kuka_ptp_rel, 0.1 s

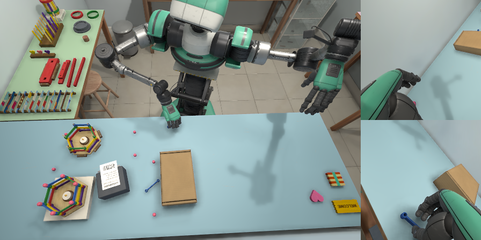R joints 89 47 -92 128 55 -56 40, 415 -10 39, -1 0 -100, 66 75 -1, 17, tips 15 31 124, 21 63 125, 4 62 125, -12 63 121, -28 65 109. L joints 111 93 -45 105 96 -107 13, 359 458 400, 1 0 -100, -100 0 -1, 96, tips 15 12 123, 21 -106 124, 4 -106 125, -13 -107 122, -28 -104 102. Torso joints 192. Base. Camera 858 152 912, -46 -14 -88, -31 95 1

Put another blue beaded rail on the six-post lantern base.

R: PTP_REL {A1 -0.25, A2 -0.04, A3 -0.14, A4 -0.18, A5 -0.31, A6 0.21, A7 -0.03}
R: GRIP(16.7)
